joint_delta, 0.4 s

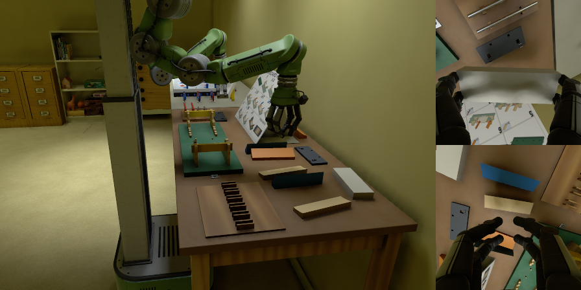R joints 25 -29 85 54 125 141 -99, 422 -357 927, 0 0 -100, -94 -33 0, 17, tips 18 -17 146, 18 16 146, -18 17 147, -18 -17 147. L joints 9 -41 48 119 48 -144 -71, 351 276 946, 23 18 -96, 40 88 26, 126, tips 18 87 139, 18 -86 139, -18 -86 139, -18 87 139. Torso joints 738. Base. Camera 68 -1254 1259, 14 92 -37, 99 -15 0

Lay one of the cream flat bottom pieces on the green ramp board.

R501499500501501500500501t500501499i500500500m500499500r500500500 L490495503502501496502500t500492504i500510505m500511505r500487506 B500500500
